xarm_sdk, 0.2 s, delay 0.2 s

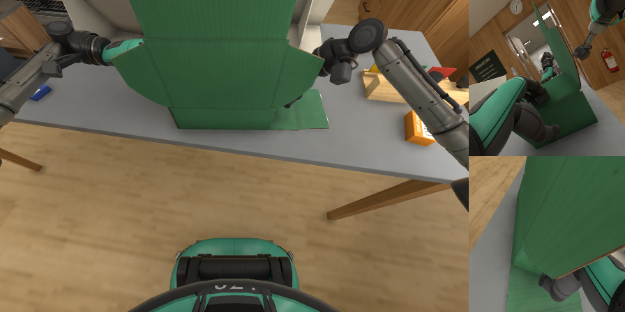R 532 -105 34, -8 13 -99, 45 89 8, 0, tips 18 36 106, 19 50 107, 7 45 63, -10 43 56, -22 42 51. L 553 176 84, -19 -66 -72, -1 74 -67, 51, tips 15 -13 124, 20 -80 125, 4 -78 124, -12 -80 121, -28 -83 110. Base. Head 0 47. Camera 188 1 393, 46 0 -89, 0 -100 0
right.set_servo_cartesian([532.2, -105.3, 34.0, 175.3, -7.8, 153.9])
right.set_gripper_position(0)
right.move_thumb(17.9, 36.3, 105.8)
right.move_index(19.4, 50.5, 106.8)
right.move_middle(6.5, 45.2, 62.5)
right.move_ring(-9.8, 43.0, 55.9)
right.move_little(-21.9, 41.8, 51.1)
left.set_servo_cartesian([553.5, 175.7, 84.4, -137.1, -8.3, 172.8])
left.set_gripper_position(455)
left.move_thumb(15.2, -12.8, 124.2)
left.move_index(20.5, -80.2, 125.4)
left.move_middle(4.1, -78.2, 123.7)
left.move_ring(-12.1, -80.0, 121.3)
left.move_little(-27.8, -83.0, 109.5)
base.move(0.0, 0.0, 0.0)
head.move(0.1, 46.9)

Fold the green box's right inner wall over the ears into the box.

right.set_servo_cartesian([530.9, -105.6, 23.8, 175.5, -8.3, 153.7])
right.set_gripper_position(1)
right.move_thumb(21.1, 57.8, 91.5)
right.move_index(24.4, 31.6, 92.2)
right.move_middle(6.6, 44.5, 62.8)
right.move_ring(-10.0, 43.1, 55.6)
right.move_little(-21.6, 41.9, 51.3)
left.set_servo_cartesian([537.5, 133.7, 74.1, -159.6, -13.6, 175.2])
left.set_gripper_position(472)
left.move_thumb(15.1, -13.0, 124.2)
left.move_middle(3.2, -82.2, 126.2)
left.move_ring(-12.2, -80.7, 121.6)
left.move_little(-27.9, -83.1, 109.5)
head.move(0.2, 46.9)
